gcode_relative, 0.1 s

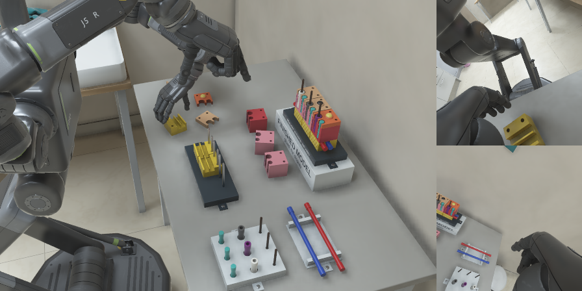R 423 -240 534, 0 0 -100, 100 0 0, 72, tips 15 -12 123, 16 105 124, 6 44 77, -10 40 72, -21 37 69. L 316 255 66, 0 -1 -100, 90 44 0, 81, tips 15 1 125, 21 -94 126, 4 -95 126, -12 -95 122, -28 -96 107. Base. Camera 381 -965 1037, 5 73 -68, 100 -7 -1

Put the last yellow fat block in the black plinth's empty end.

T1 G91 G1 X0.0 Y0.0 Z0.0 A0.0 B0.0 C0.0 S72.0
T1 M100 (little) -0.1 -0.3 -1.5
T2 G91 G1 X0.0 Y0.0 Z0.0 A0.0 B0.0 C0.0 S81.0
